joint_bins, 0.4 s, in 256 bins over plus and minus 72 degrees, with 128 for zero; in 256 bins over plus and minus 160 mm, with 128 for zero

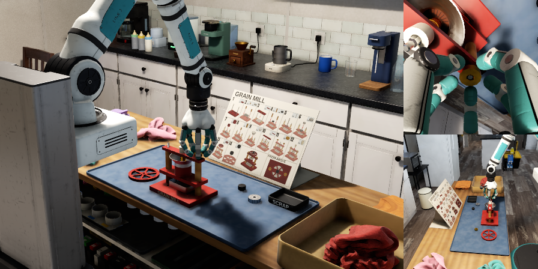R joints 4 35 119 0 27 102, 509 -28 180, -1 0 -100, -27 -96 0, 34, tips 0 -25 146, 24 -8 147, 15 20 147, -15 20 146, -24 -8 147. Torso joints 880. Base. Camera -710 -1021 804, 73 59 -34, 63 -78 0

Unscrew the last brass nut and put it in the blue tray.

128 128 128 129 128 174 32 128 134 128 122 130 128 125 123 128 130 126 128 132 130 128 128 128 128 128
